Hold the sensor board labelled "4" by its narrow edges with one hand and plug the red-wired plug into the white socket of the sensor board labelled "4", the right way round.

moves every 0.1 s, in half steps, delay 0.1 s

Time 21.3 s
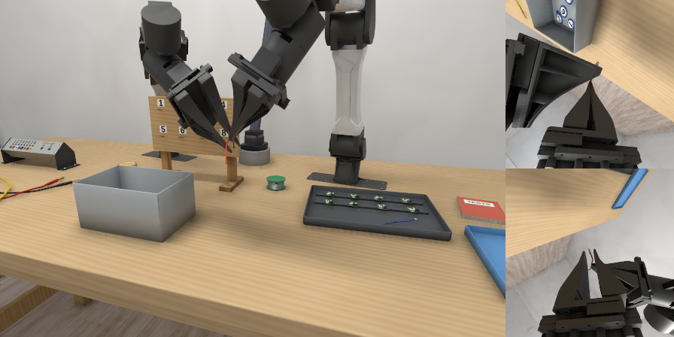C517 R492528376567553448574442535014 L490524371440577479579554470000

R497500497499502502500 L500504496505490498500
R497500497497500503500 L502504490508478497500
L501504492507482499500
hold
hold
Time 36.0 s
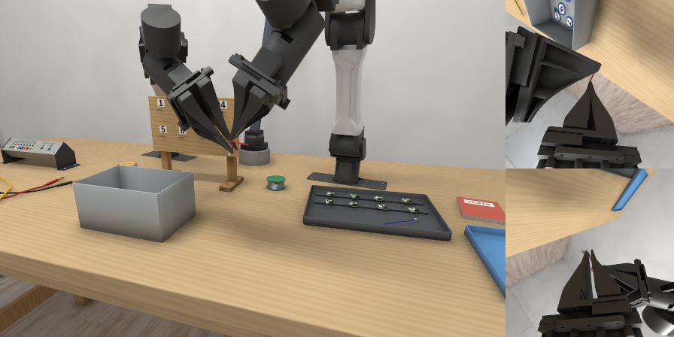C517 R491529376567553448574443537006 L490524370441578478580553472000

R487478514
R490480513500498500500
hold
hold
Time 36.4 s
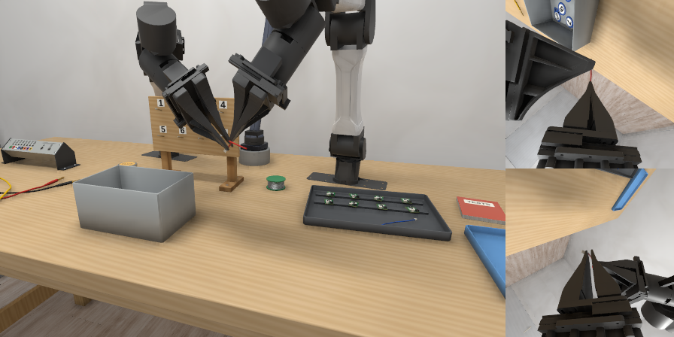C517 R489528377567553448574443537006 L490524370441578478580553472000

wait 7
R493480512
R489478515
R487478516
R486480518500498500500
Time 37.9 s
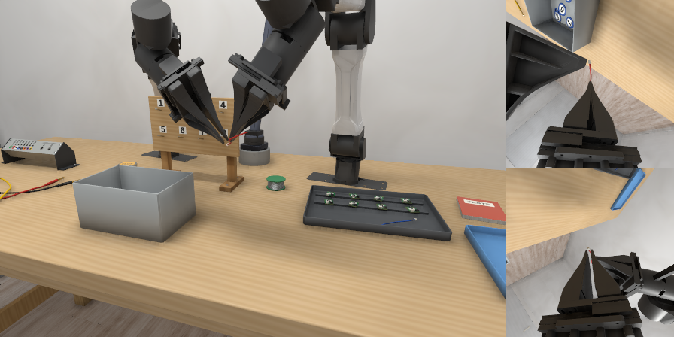C517 R487526379567553448573443538006 L490524370441578478580553472000

R490484513
R493484510
hold
hold
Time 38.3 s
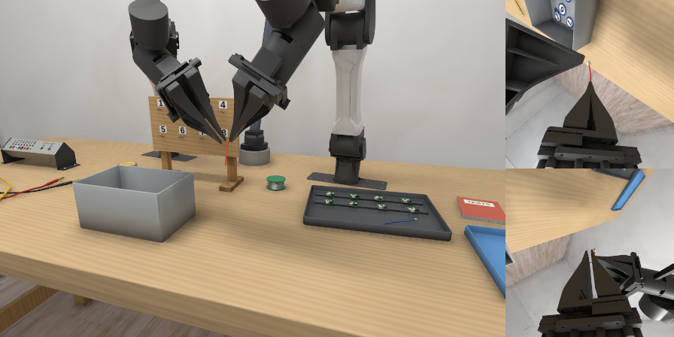C517 R486526380567554449574443537006 L490524370441578478580553472000

hold
hold
hold
hold
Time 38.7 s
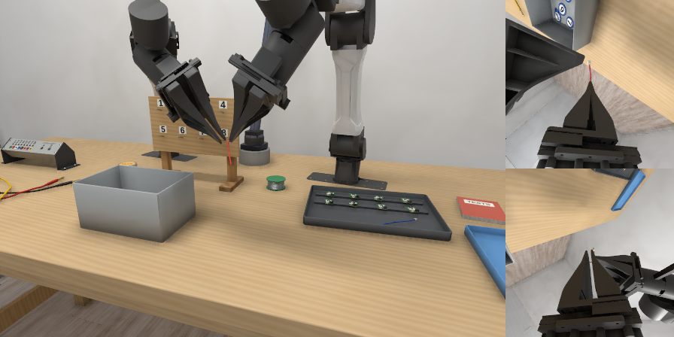C517 R486526380567554449574443537006 L490524370441578478580553472000

hold
hold
hold
hold
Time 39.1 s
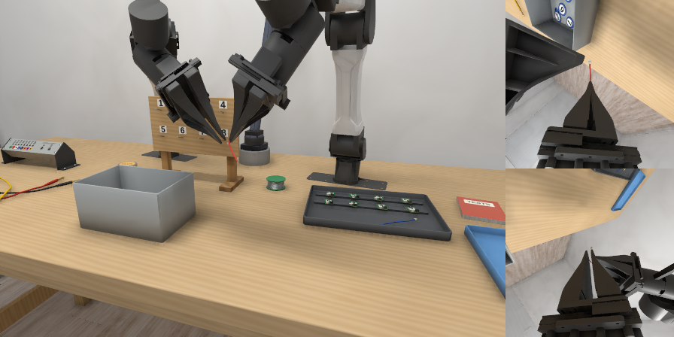C517 R486526380567554449574443537006 L490524370441578478580553472000

hold
hold
hold
hold
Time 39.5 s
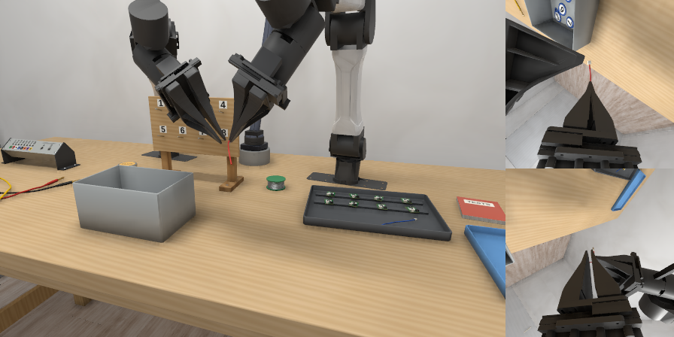C517 R486526380567554449574443537006 L490524370441578478580553472000

hold
hold
hold
hold
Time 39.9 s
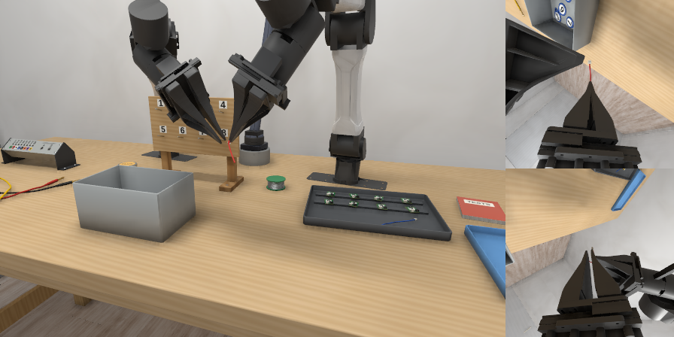C517 R486526380567554449574443537006 L490524370441578478580553472000

hold
hold
hold
hold
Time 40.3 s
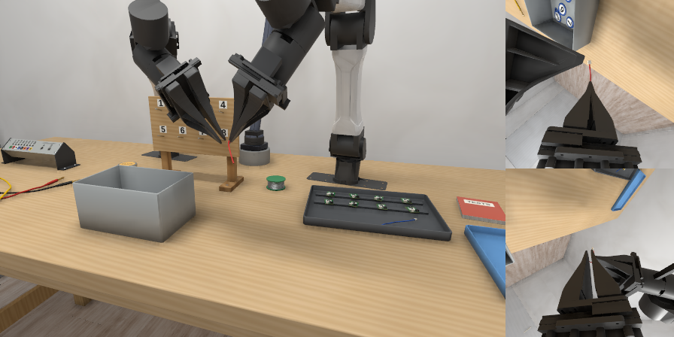C517 R486526380567554449574443537006 L490524370441578478580553472000

hold
hold
R505478504496502498510 L494500504494516499500
R513474501495508496500 L491500505485530500500
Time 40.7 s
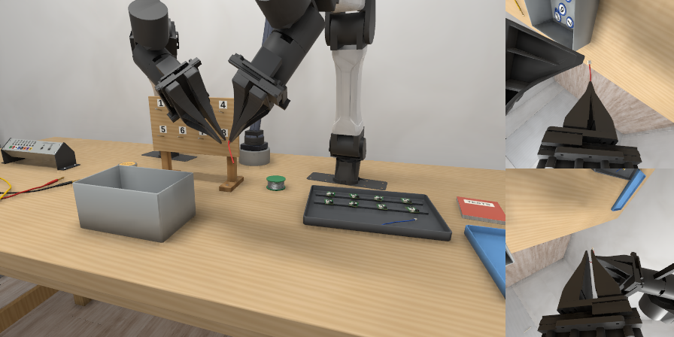C517 R486526380567553449573443537006 L490524370441578478580553471000

R511474496496514494500 L489496504478544501500
R514478497496514494500 L486492503471552503500
R517480496497514492500 L482484501463554504500
R519480495495512491500 L482480501463550506500
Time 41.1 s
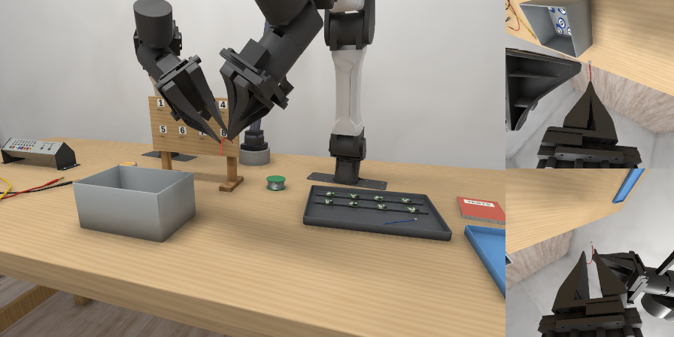C517 R488524379564551443575441531016 L489523371435574483567545441000

R517482490494508493500 L488488502469542506500
R513484484495506496500 L492494503476534505500
R511488485 L493496506485520504500
R511492485
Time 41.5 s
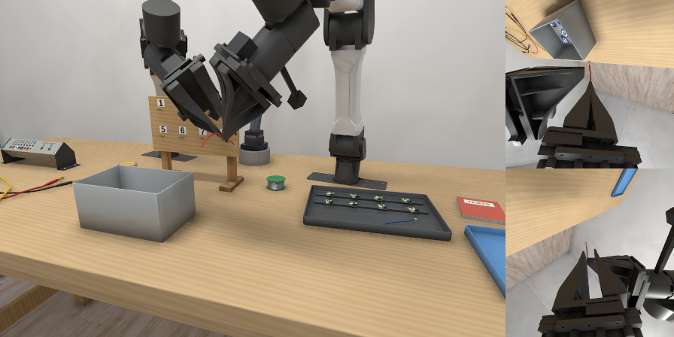C517 R491523377563549439574439528016 L488522371430570488548534419000

hold
hold
hold
hold
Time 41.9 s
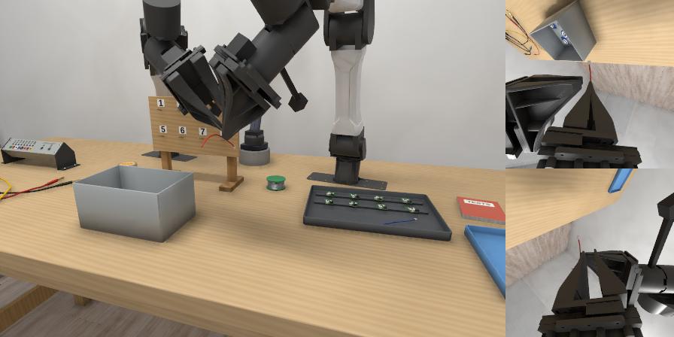C517 R491521376563547438574439529016 L488523371430570488548534419000

hold
hold
hold
hold
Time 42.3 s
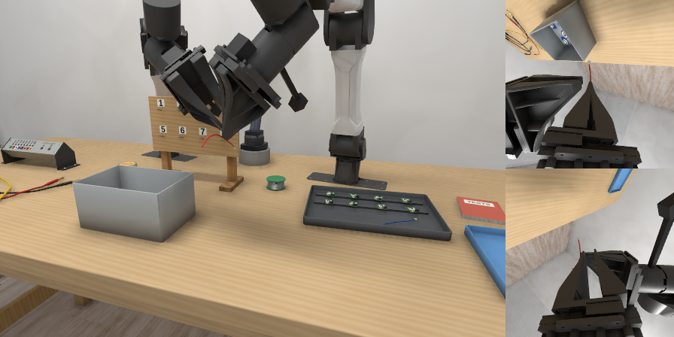C517 R491521376563547438574439529016 L488523371430570488548534419000

hold
hold
hold
hold
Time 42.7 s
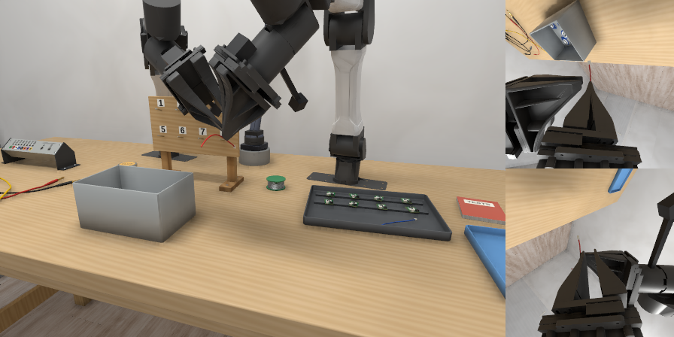C517 R491521376563547438574439529016 L488523371430570488548534419000

R503526499507504503500
R500534504512506507500
R499542506518508510500
R499542506519510511500
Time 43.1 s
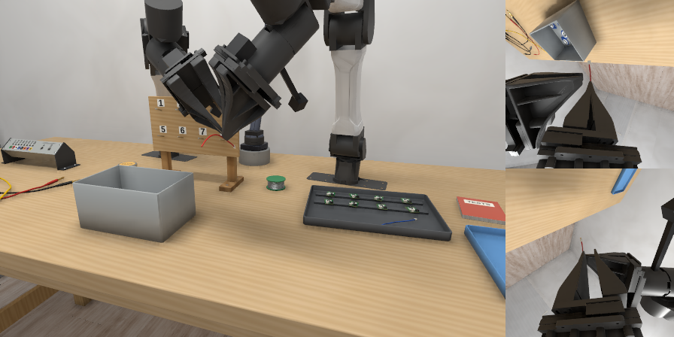C517 R491523377561551439576440526016 L488523371430570488548534419000

R502536501516508509500
R506530496510506507500
R510524491
R509520493
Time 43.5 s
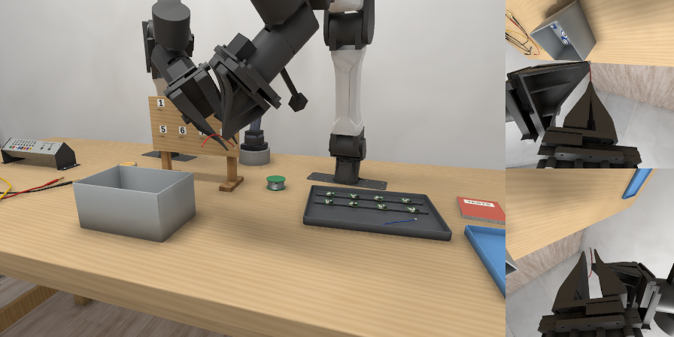C517 R491528377555558440580442518016 L488523371430570488548534419000

hold
R506512496
hold
hold
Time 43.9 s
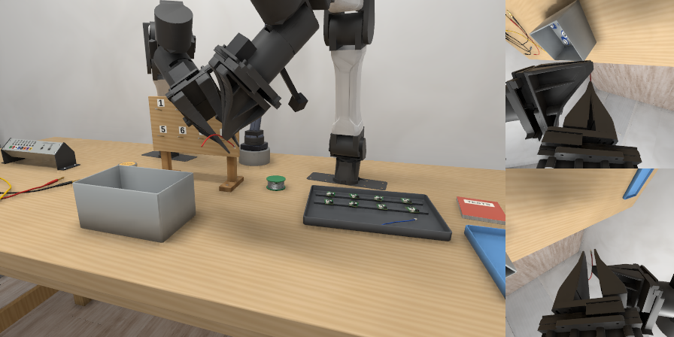C517 R492529376555558440580442518016 L488523371430570488548534419000

hold
hold
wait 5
R502506496505506498500 L497496503496502498500
R500498496504510495500 L497500503493502495500
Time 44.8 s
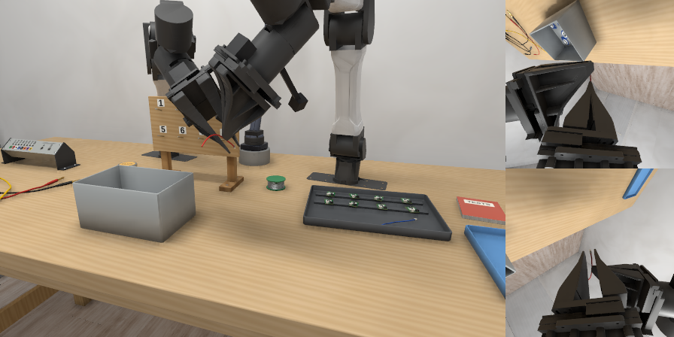C517 R491529376555558440580442518016 L488523371430570488548534419000

R503500497
L499496502497500497500
hold
hold
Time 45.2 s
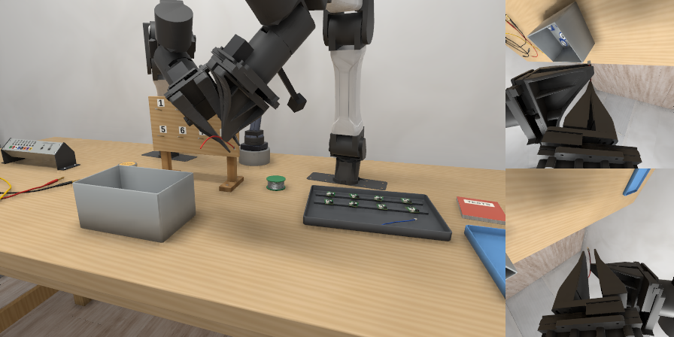C517 R492528376555558439579441515016 L488524371432572487549531418000

hold
L497494501
hold
hold
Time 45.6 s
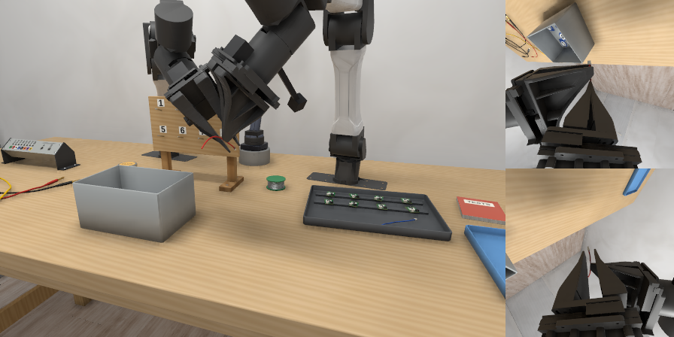C517 R492528376555558439579441515016 L488524372432572487549531418000

hold
hold
hold
R505500504497492503500
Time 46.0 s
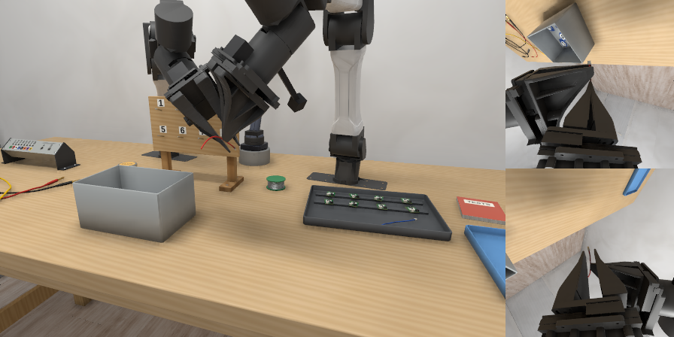C517 R492528376555558439579441515016 L488524372432572487549531418000

R508500508491482505500
R508500508493484506500
hold
hold
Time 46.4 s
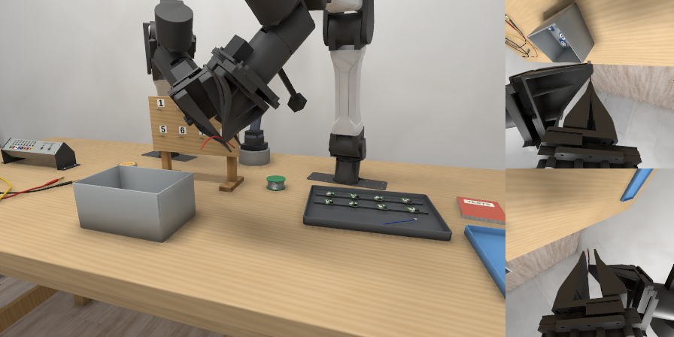C517 R492528377557557441579444523016 L488524372432572487549531418000

hold
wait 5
R502502501497496503500
R498502499496496505500
R500502500496496505500
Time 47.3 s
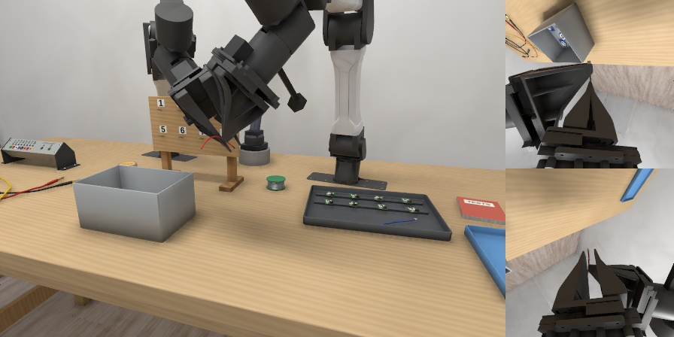C517 R492528377557557441580444523016 L488524372432572487549531418000

R504502502
hold
hold
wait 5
R500502500499498502497
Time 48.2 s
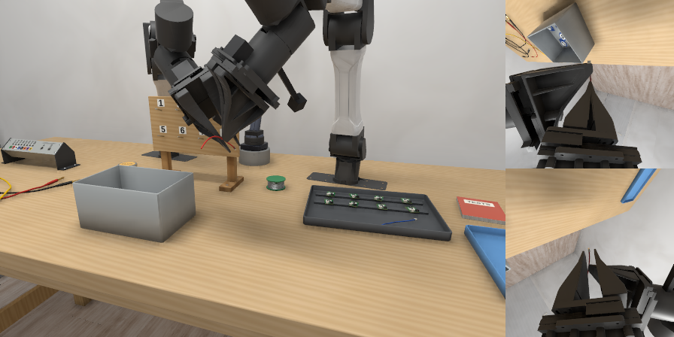C517 R492528377557557441580446525016 L488524372432572487549531418000

R500502500499498502496
R504500502
R504500502500500500497
hold
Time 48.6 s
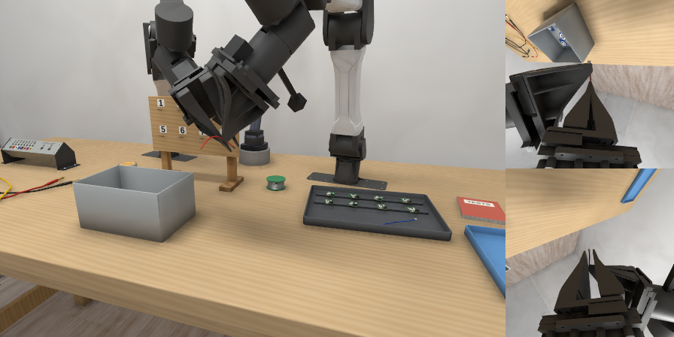C517 R492528377557557441580446525008 L488524372432572487549531418000

R500502500500500500497
hold
hold
hold
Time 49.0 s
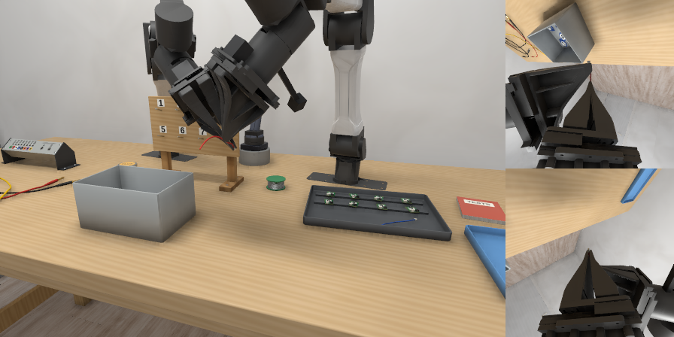C517 R492528377557557441580446525002 L488524372432572487549531418000

hold
R502500501500500500496
hold
hold
R502500501500500500509
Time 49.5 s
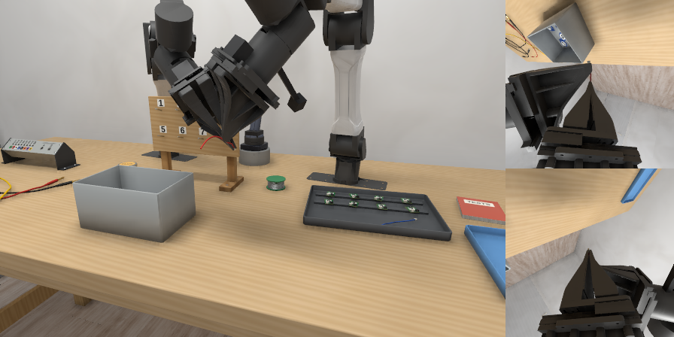C517 R492528377557557441580446525002 L488524372432572487549531418000

hold
hold
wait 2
R502500501500500500490 L498494499497500501513
hold
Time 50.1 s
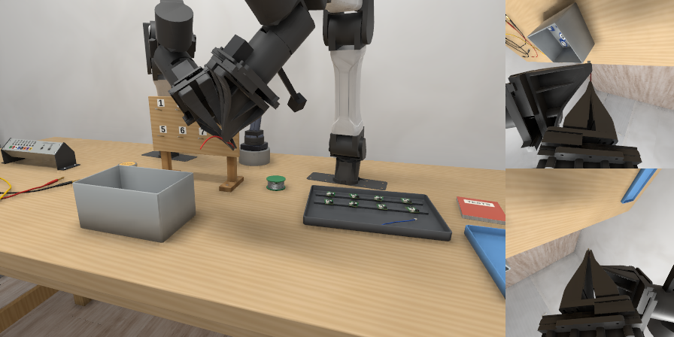C517 R492528377557557441580446525002 L488524372432572487549531418000

hold
hold
L504488502
L514474502
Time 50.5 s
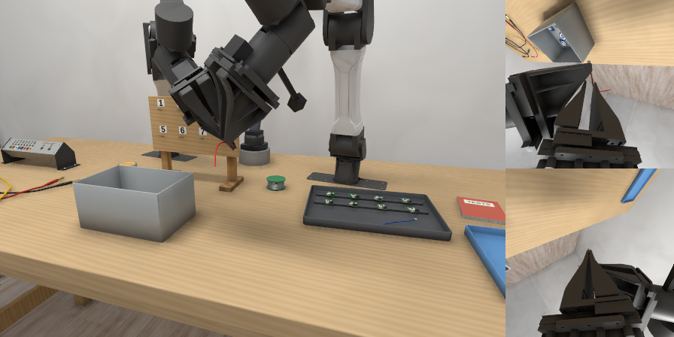C517 R492528377557557441580446525002 L488524371432572487549531418013

L534466508499498497500
L560466513499490493500
L582484522501482487500
L595514532503476482500
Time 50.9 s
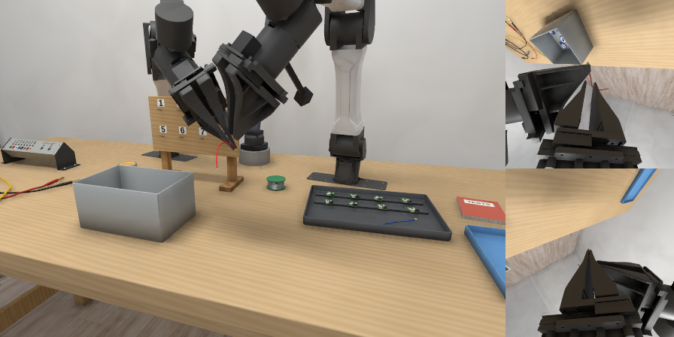C517 R492528377557557441580446525002 L493521373435574487552531420013

L602546542510472478500
L601560544513470475500
L599560543513470475500
L599554543512470477500
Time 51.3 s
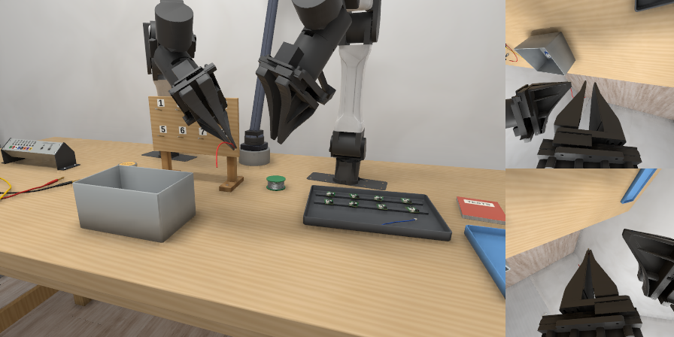C517 R492528377557557441580446525002 L511528379448583480568526432013

L603554544514470478500
L600554545516470479500
L598554547516470479500
L601554548518472477500
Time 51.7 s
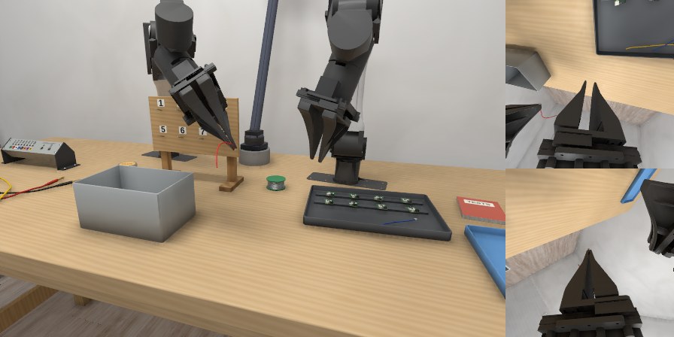C517 R492528377557557441580446525002 L530538386465591480583520448013

L599554547520474478500
L600554545519474480500
L597552548521476481500
L591550546521478483500
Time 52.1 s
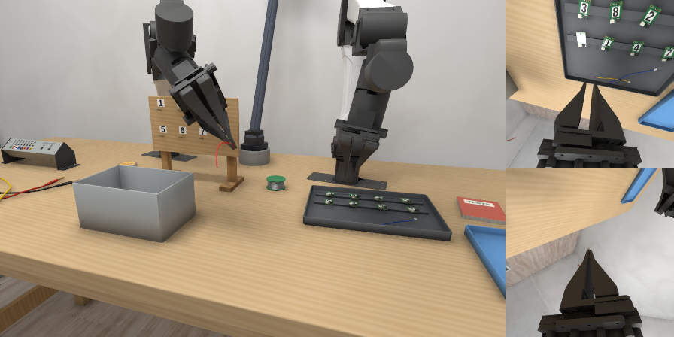C517 R492528377557557441580446525002 L549549394482597487593513466013

L578546542519482486500
L565544537518486488500
L545534526514490493500
hold
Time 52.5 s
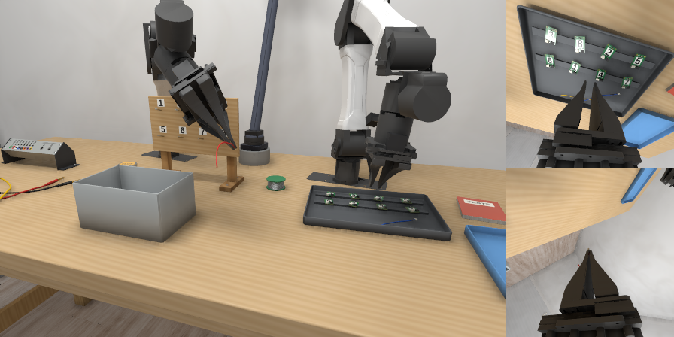C517 R492528377557557441580446525002 L565557401492600496598506479013

hold
hold
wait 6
L508518506504502491513
L511530509506502485500
